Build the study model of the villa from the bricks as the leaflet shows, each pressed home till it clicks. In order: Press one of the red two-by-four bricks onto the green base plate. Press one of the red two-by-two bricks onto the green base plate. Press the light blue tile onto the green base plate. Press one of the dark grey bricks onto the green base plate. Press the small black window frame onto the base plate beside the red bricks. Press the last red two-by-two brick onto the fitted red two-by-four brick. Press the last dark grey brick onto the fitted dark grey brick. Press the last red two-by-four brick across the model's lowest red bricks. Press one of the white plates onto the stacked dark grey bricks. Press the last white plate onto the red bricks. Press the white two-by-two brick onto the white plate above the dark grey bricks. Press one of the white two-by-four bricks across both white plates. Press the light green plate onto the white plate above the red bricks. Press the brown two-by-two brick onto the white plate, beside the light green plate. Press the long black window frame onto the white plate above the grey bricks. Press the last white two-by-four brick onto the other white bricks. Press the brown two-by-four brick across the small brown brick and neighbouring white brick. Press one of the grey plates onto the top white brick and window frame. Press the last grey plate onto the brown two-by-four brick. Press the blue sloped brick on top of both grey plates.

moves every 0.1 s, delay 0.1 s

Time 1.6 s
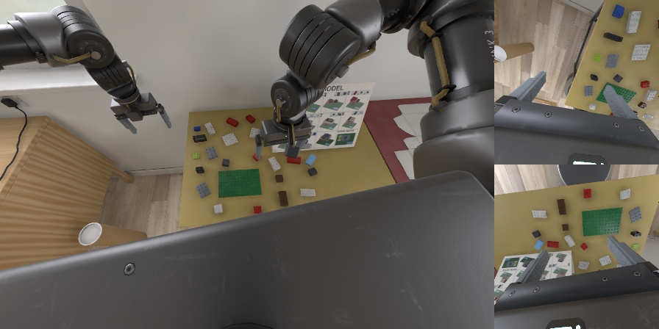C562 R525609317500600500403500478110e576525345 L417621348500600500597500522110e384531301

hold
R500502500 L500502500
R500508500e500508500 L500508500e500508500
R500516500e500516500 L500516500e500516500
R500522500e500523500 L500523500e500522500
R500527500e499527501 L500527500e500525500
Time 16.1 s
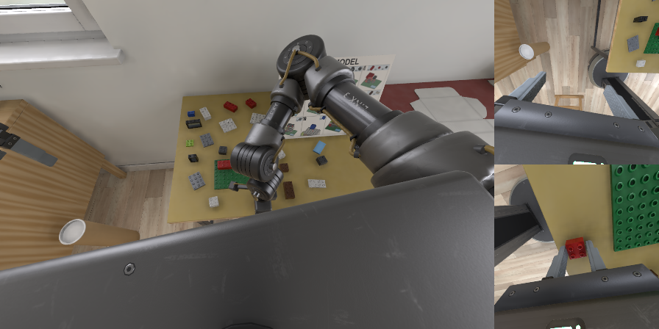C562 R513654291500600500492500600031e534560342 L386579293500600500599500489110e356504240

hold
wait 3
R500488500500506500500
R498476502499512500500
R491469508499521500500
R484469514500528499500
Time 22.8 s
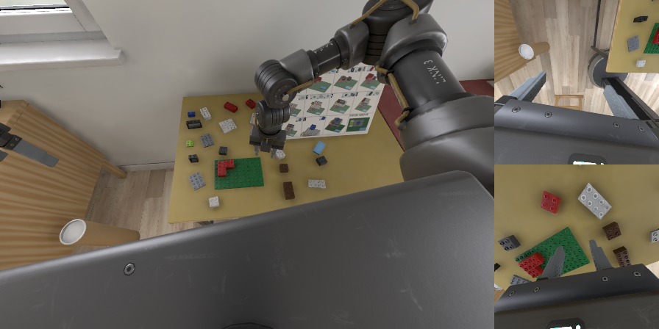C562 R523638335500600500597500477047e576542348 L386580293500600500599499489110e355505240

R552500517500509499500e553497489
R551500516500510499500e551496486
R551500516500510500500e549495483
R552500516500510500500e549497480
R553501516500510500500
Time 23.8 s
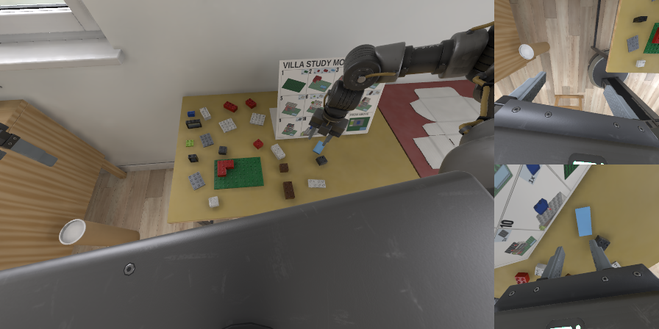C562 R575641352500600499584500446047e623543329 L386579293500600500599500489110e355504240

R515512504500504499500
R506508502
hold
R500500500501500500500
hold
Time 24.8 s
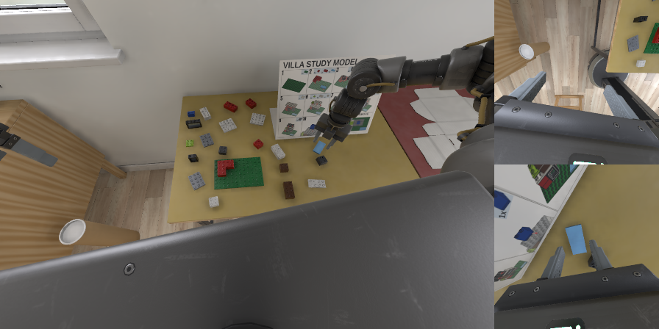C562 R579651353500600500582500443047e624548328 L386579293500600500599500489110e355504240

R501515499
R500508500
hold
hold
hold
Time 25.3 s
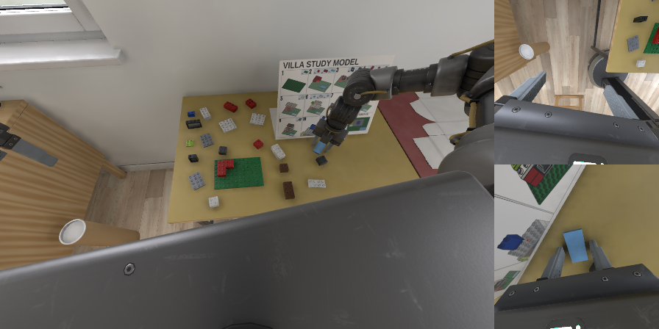C562 R579655353499600500582500443047e623551329 L386579293500600500599500489110e355504240

R501500500500500500468
hold
R500500499
hold
hold
hold
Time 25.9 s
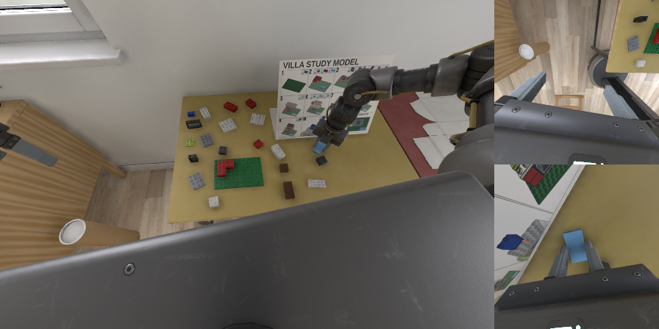C562 R579655353499600500582500443031e623551329 L386579293500600500599500489110e355504240

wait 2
R500487500
R499474499501501499500
R492468496501505499500
R482470490500510499500
R469478483499513500500
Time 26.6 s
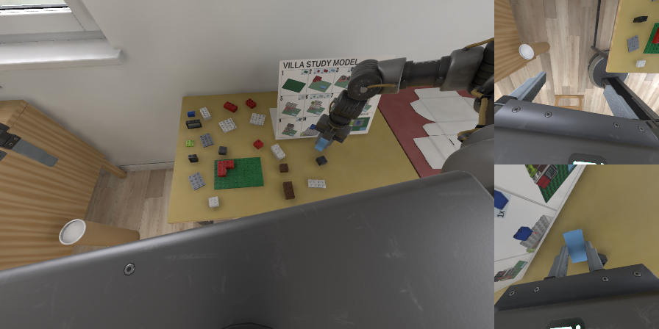C562 R577646352500600501579500439031e624545329 L386579293500600500599500489110e355504240

R459485478499515500500e475491518
R455491474500516500500e467493522
R454494473500516500500
R454497473499516500500
R453499473499516501500
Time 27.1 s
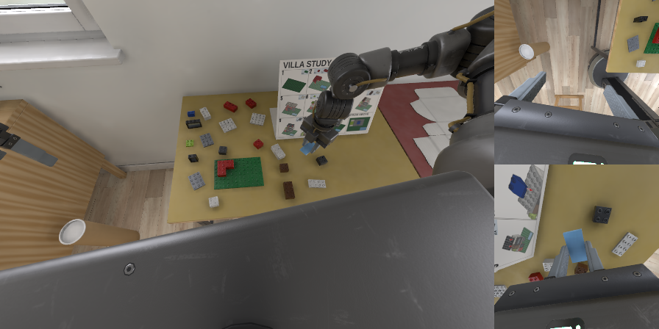C562 R556639339501600501560500420031e607542339 L386579293500600500599500489110e356504240

R453500473500516501500
R454501473500515500500
R454501474500515500500e442501517
R453500473500515500500e437502513
R453501473500515501500e439502509
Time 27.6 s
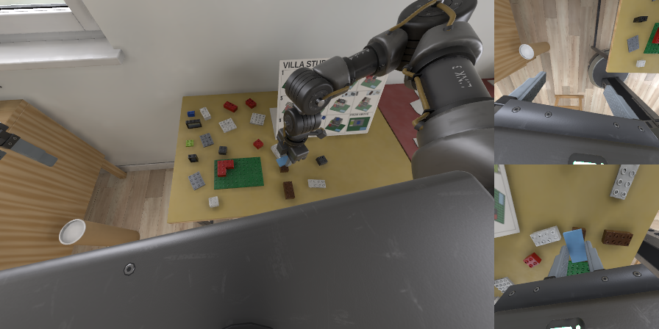C562 R533639325501600501536501407031e578544348 L386579293500600500599500489110e355504240

R454503473499515501500
R459506477500513500500
R465511480500512500500e449507498
R477513486500509500500e462502497
R488513493500506501500e480501498
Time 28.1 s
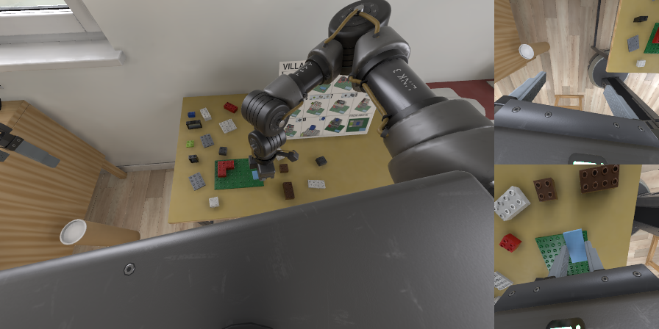C562 R512643313501600501513500401031e551547348 L386580293500600500599500489110e355505240

R496508497e494503499
hold
hold
hold
hold
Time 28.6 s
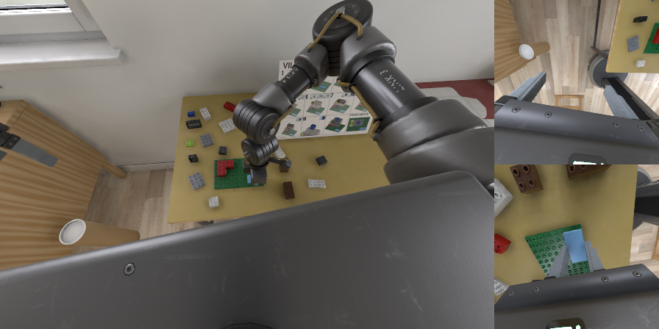C562 R510646312500600501509501400031e549548347 L386579293500600500599500489110e355504240

R500510500
R500519500
R500519500
R499511501
R500505500
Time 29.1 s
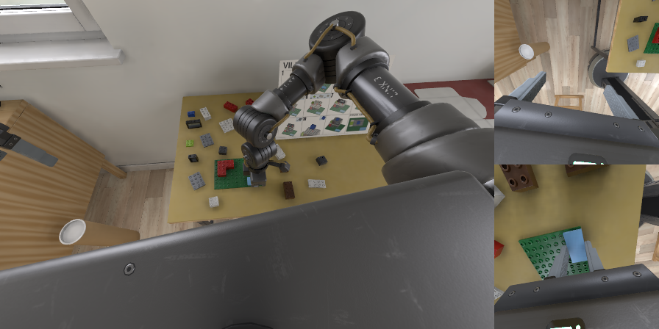C562 R510652312500600500509500400031e549554347 L386579293500600500599500489110e355504240

R500503500
hold
hold
R500500500
hold
hold
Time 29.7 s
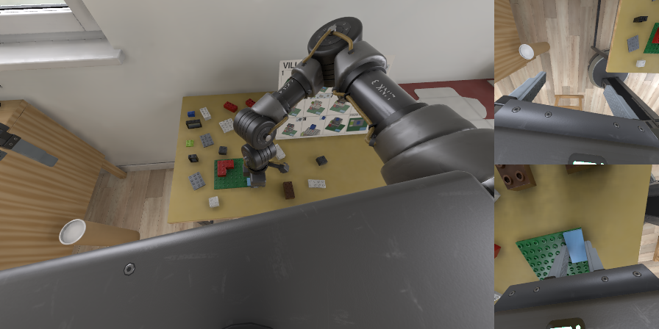C562 R510653312500600501509501400031e549555347 L386579293500600500599500489110e355504240

R500501500
R500502500499501500500
R500504500
R500506500
hold
hold
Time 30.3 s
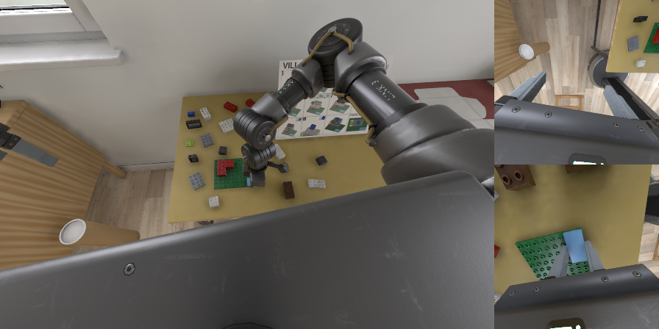C562 R510653312500600500509500400031e550555348 L386579293500600500599500489110e355504241

R500505500500500500500
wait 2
R501503500
R501500500
hold
R500499500500500500511
hold
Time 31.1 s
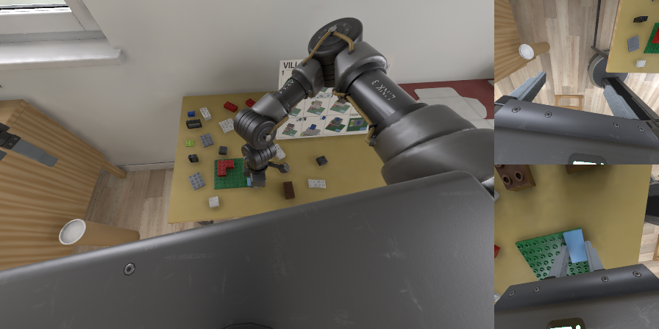C562 R510653312500600500509500400031e550555347 L386579293500600500599500489110e355504240

hold
R500500500
hold
R501496500
R501493500499500500470
R500494500
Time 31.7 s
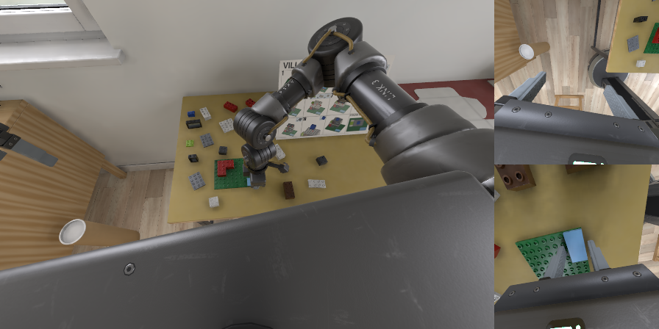C562 R510652312500600500509500400042e550554347 L386579293500600500599500489110e355504240

hold
hold
hold
hold
R501501500
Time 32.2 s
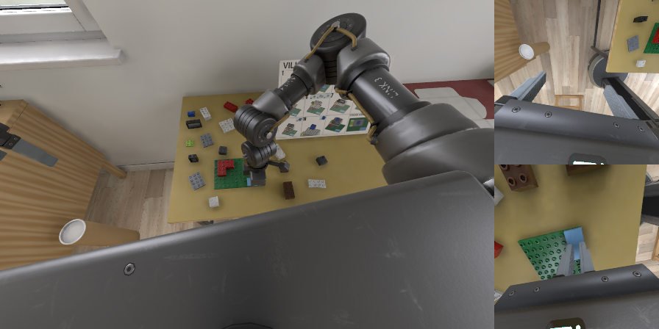C562 R510651312500600499509499400012e550553347 L386579293500600500599500489110e355504240

R501503500
R500506500
R500507500
R500507500
R500509500
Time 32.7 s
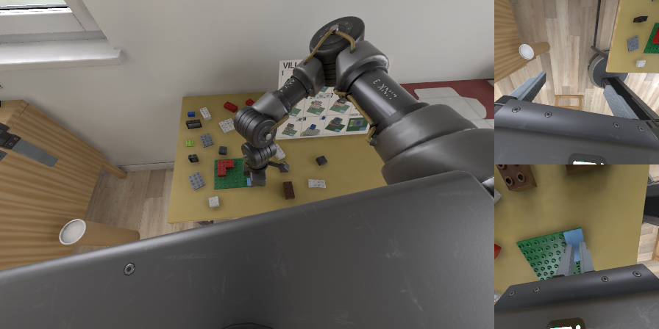C562 R510653312500600499509499400012e550555348 L386579293500600500599500489110e355504241

R500510500
R500509500
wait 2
R500500500
R500494500
R500493500
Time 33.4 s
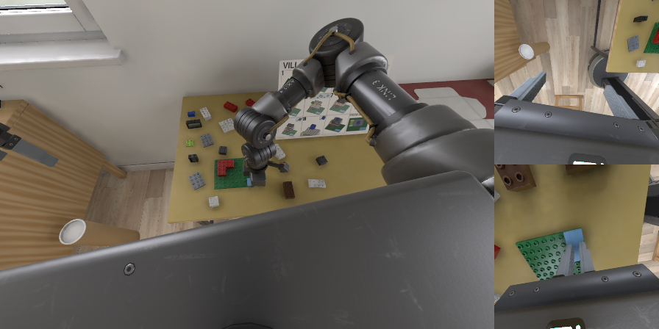C562 R510652312500600499509499400012e550554347 L386579293500600500599500489110e355504240

hold
hold
hold
hold
R512495505501499500536
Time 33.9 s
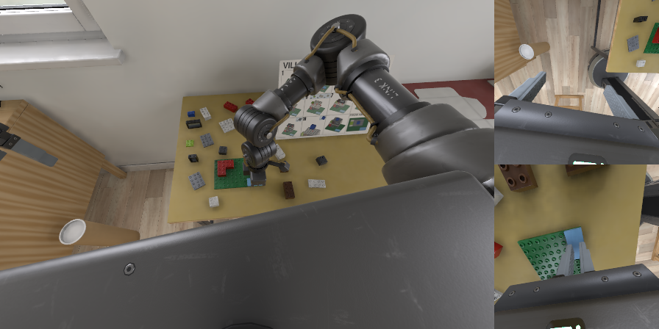C562 R510651312500600499509499400012e550554347 L386579293500600500599500489110e355504240

R526491509501498500500
R539488513501496500500e543484505
R546487515500495500500e552482502
R549487516500495500500e559484498
R551488517500495500500e564486493
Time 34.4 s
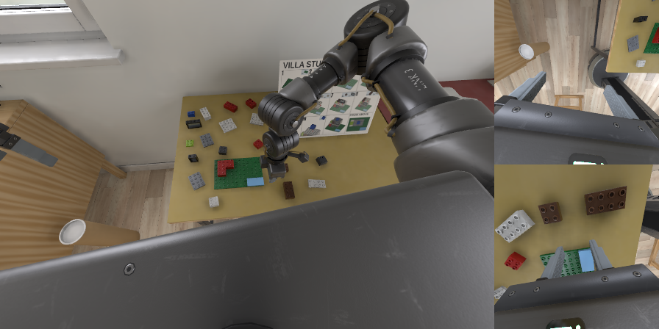C562 R529645319500600500516500401048e572546349 L386579293500600500599500489110e355504240

R551490517500495500500
R551492516500495499500
R551492516500494499500
R552493517500494500500
R551495517500495500500
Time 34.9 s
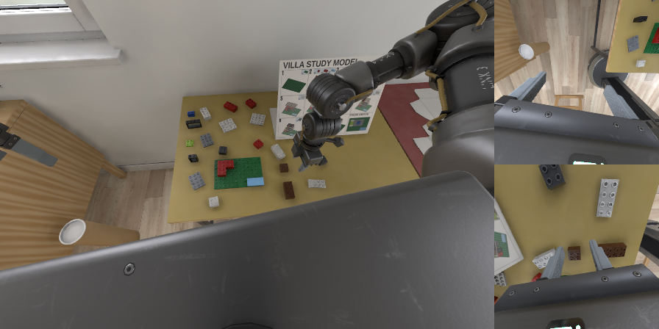C562 R555641328500600500526500403048e607542339 L386579293500600500599500489110e355504240

R550497516500495500500e553495467
R547500516500495499500e542496470
R540503514500496499500
R526508510500497500500e522509482
R515511505500498500500e513516489
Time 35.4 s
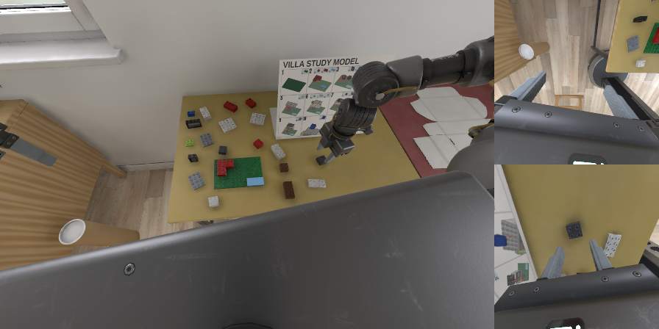C562 R576641335500600500533500406048e628542325 L386579293500600500599500489110e355504240

R506509502
hold
hold
hold
hold
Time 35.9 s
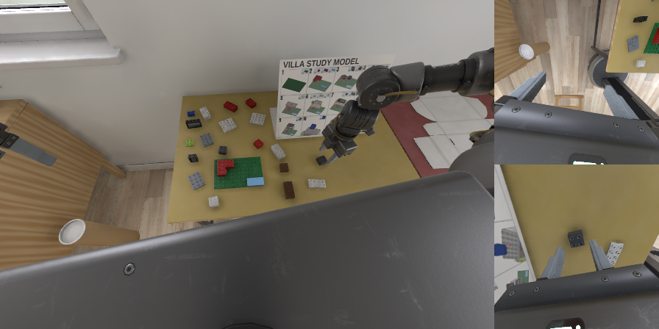C562 R578643336500600500534500406048e630545324 L386578293500600500599500489110e356504240

R500510500
R501520501
R501524501
R500520500501500500500
R500513500
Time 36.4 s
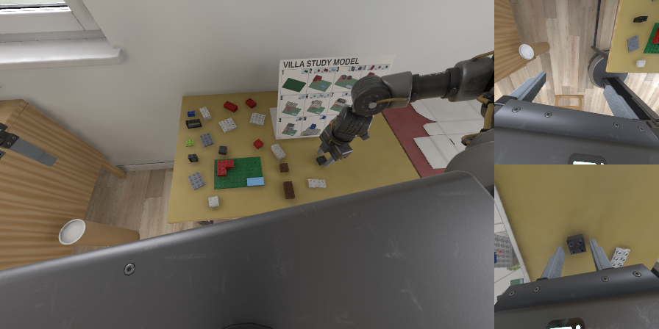C562 R578652336500600500534500406048e628550325 L386578293500600500599500489110e355504240

R500507499
R500503500
hold
hold
R500500500500500500468
hold
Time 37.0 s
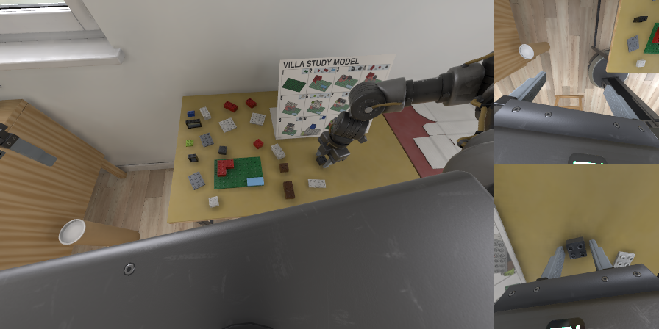C562 R578654336500600501534501406048e628551325 L386578293500600500599500489110e355504240

hold
hold
hold
hold
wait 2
R496488499499501500500
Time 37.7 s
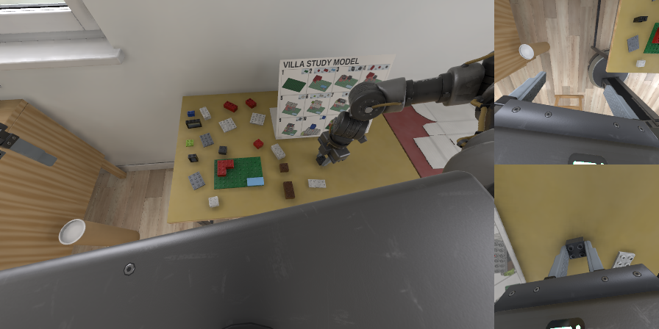C562 R578654336500600501534501406030e628551325 L386578293500600500599500489110e355504240

R490476499499502500500
R475473498499503500500
R459477496500504500500e467486526
R448483496500505500500e454488533
R444488496500505500500e446490534
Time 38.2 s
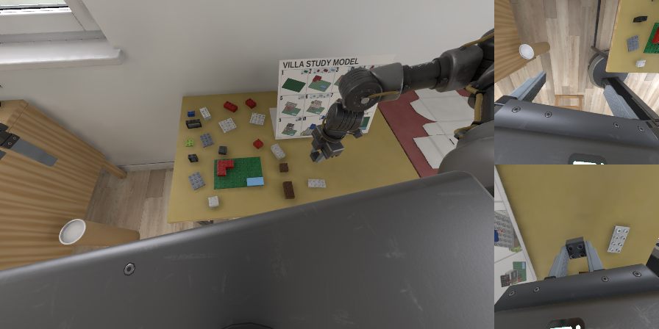C562 R563643335500600500528500404030e616545334 L386579293500600500599500489110e355504240

R443492495499505500500
R442493495500505500500
R443495495500505500500
R443495496500504501500
R443496495500504501500e443497513
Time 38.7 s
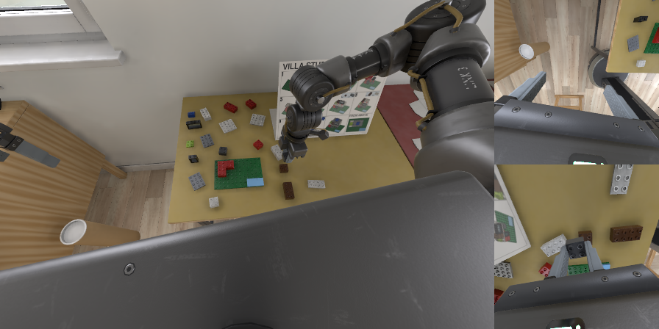C562 R534641332500600500519500402030e586545347 L386580293500600500599500489110e355505240

R444497494500504501500e440497508
R443497493500505500500
R444499493500505500500
R448503493500504500500
R455508493500503501500
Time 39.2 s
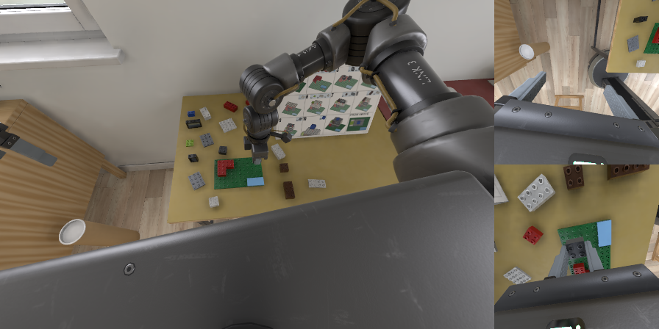C562 R505639328501600500511500401030e556544348 L386579293500600500599500489110e356504240

R470511495500502501500
R484512498
R494509499
hold
R501500500500501500500
